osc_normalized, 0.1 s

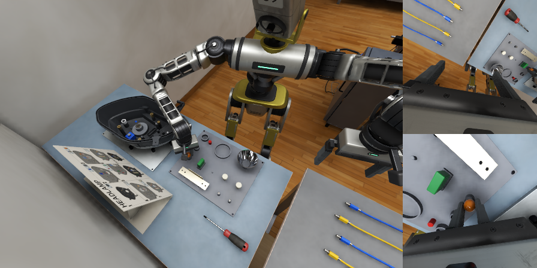R 391 -265 36, -1 0 -100, 59 -81 -1, 25. L 459 240 366, 0 0 -100, 0 -100 0, 110. Base. Camera 763 -15 836, -52 -23 -82, -32 94 -7

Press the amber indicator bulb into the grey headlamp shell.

[0.000, 0.000, 0.000, 0.000, 0.000, 0.000, 1.00, 0.000, 0.000, 0.000, 0.000, 0.000, 0.000, -1.00, 0.000, 0.000, 0.000]
